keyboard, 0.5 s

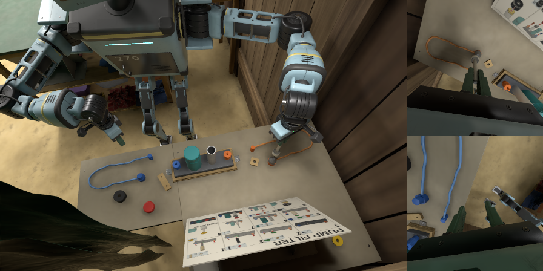R -393 803 437, 0 100 -1, -70 1 71, 44. L 232 715 365, 2 100 0, -87 1 -48, 9. Base. Camera 889, -5 87 48, 100 6 0

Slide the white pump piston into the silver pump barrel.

L> a123 r49 s4 e8 x9
